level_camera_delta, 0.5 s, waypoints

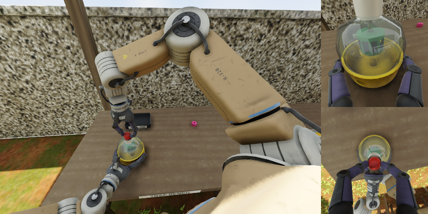R -149 379 324, 0 100 0, 98 0 -21, 25, tips 0 -21 145, 0 21 146. L -148 505 312, 22 29 93, 97 0 -24, 126, tips 0 67 147, 0 -75 146. Base. Head -41 35. Camera 542, 0 58 82, 100 0 0

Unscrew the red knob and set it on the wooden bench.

R500499499500368500485t500515494i500477491 L500500500500500500485t500482503i500523507
